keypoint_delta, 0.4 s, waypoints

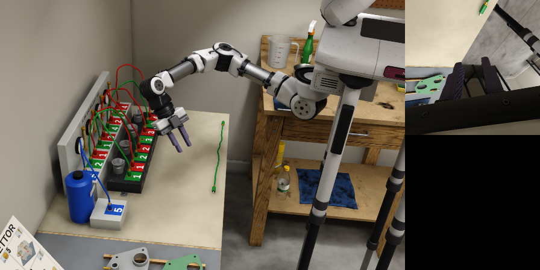R -17 876 1260, 49 84 -25, 76 -27 59, 29. Base. Camera 1087, 3 55 84, 100 -5 0

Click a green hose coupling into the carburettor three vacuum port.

R606562588443486448462495414 B500500500
